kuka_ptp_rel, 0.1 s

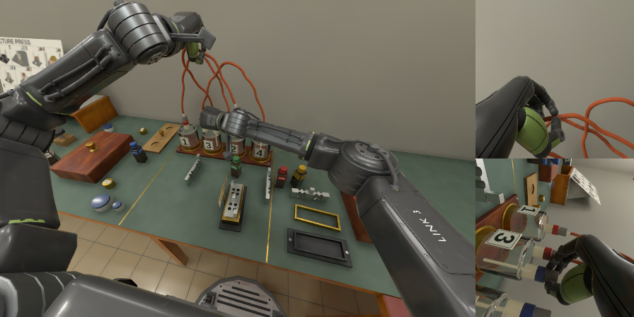R joints 86 -5 -91 65 38 -28 -13, 618 231 162, 86 13 -50, -10 99 9, 15, tips 13 32 124, 23 60 125, 5 63 125, -10 42 56, -22 42 51. L joints 101 54 -70 111 38 -68 60, 590 228 405, 71 -1 -70, -70 -1 -71, 0, tips 18 -34 107, 19 -52 109, 7 -45 63, -10 -43 56, -22 -41 51. Torso joints 318. Base. Head 13 45. Camera 99 21 510, 69 15 -71, 22 -98 0

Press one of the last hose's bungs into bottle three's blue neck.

R: PTP_REL {A1 -0.59, A2 0.17, A3 0.23, A4 0.24, A5 -1.40, A6 -0.26, A7 0.57}
R: GRIP(0.2)
